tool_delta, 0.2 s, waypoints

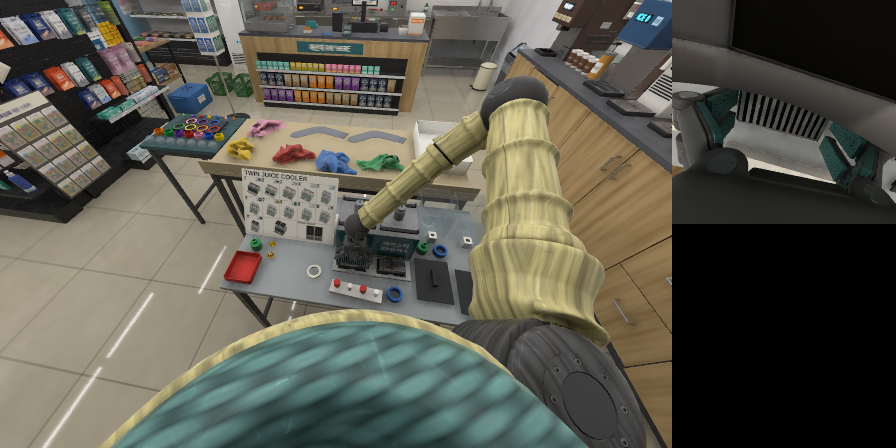R 70 810 469, 0 100 0, 99 0 -15, 108. Base. Head -21 50. Camera 850, 0 77 64, 100 0 0

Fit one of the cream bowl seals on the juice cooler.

R500498485500500500500 B500500500 E500500
